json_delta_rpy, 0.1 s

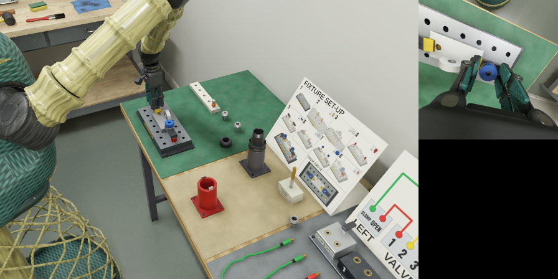R 635 -61 951, -1 -1 -100, 32 95 -1, 41. Camera -216 -1115 1894, 57 50 -66, 66 -75 0

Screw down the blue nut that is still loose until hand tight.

{"arm": {"rotation": {"roll": 0.2, "pitch": 0.2, "yaw": 11.7}}}
